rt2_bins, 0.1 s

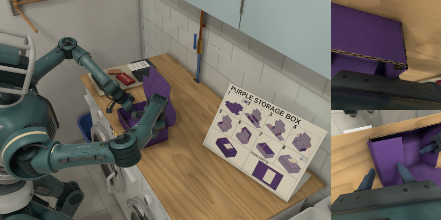R 522 -115 81, 1 36 -93, 0 93 36, 63. L 537 96 22, 50 -1 -87, 1 100 0, 9. Base. Camera 90 -1045 980, 38 70 -61, 88 -48 0

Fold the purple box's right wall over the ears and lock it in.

0 128 130 123 121 128 128 108 128 128 128 128 128 128 235 128 128 128
